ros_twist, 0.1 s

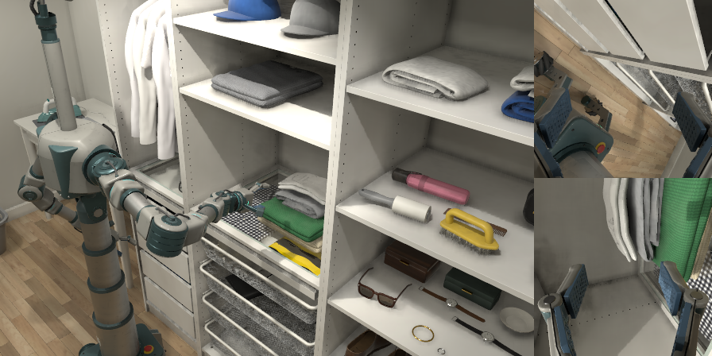R 484 -386 1208, 94 15 -30, -30 -4 -95, 71. L 211 297 680, 63 -27 -73, 56 -50 66, 96. Base. Camera -422 -1554 2133, 54 68 -50, 79 -62 0

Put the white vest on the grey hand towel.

finished: true
